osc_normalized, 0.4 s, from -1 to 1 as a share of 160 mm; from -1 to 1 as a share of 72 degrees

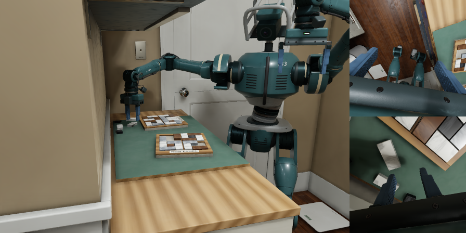R 257 -621 67, 0 1 -100, 10 100 1, 46. L 480 96 335, 0 0 -100, 0 -100 0, 110. Base. Camera 1366 -12 398, -91 -32 -25, -33 95 -1

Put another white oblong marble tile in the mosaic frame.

[-0.117, -0.167, -0.062, -0.003, -0.003, 0.046, 0.17, 0.000, 0.000, 0.000, 0.000, 0.000, 0.000, -1.00, 0.000, 0.000, 0.000]
